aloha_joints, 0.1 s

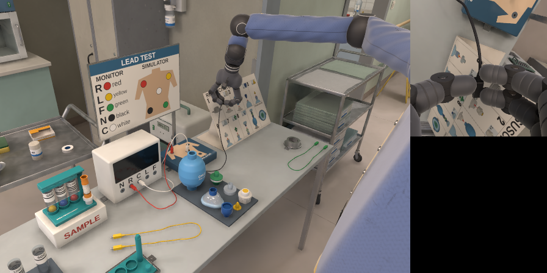R joints 91 48 -92 88 -80 -14 107, 912 -397 271, 28 -9 -96, 89 40 22, 3, tips 0 -14 159, 15 10 160, -15 13 161. Torso joints 802. Base. Camera 31 584 862, 61 -61 -50, -69 -72 2
[1.584, 0.834, -1.602, 1.543, -1.391, -0.246, 1.860, 0.02, 0.000, -0.014, 0.159, 0.015, 0.010, 0.160, -0.015, 0.013, 0.161, 0.802, 0.000, 0.000, 0.000]

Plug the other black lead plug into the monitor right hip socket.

[1.606, 0.787, -1.578, 1.542, -1.382, -0.254, 1.806, 0.00, 0.000, -0.001, 0.151, 0.015, 0.000, 0.154, -0.015, 0.000, 0.154, 0.804, 0.000, 0.000, 0.000]
